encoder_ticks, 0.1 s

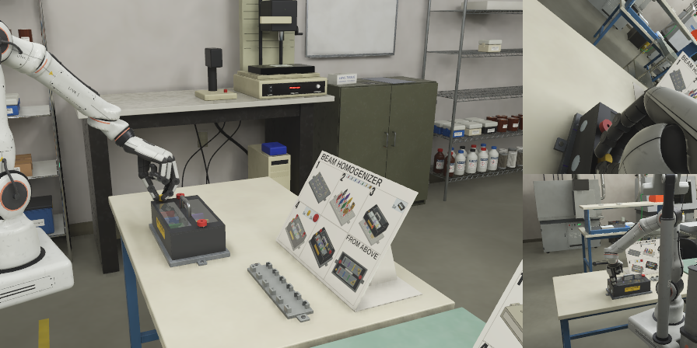R joints -24 -3 132 -70 53 76, 514 64 115, -1 -15 -99, 87 -49 6, 3, tips 20 53 176, 33 76 177, 8 78 178, -15 61 79, -31 59 72. Torso joints 529. Camera -135 -1315 625, 58 76 -29, 80 -60 0
1771,2012,3549,1253,2652,2916,3,20,53,176,33,76,177,8,78,178,-15,61,79,-31,59,72,529

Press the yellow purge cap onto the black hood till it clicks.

1771,2012,3551,1252,2652,2918,0,23,75,169,32,66,174,8,66,172,-15,62,79,-31,59,72,528
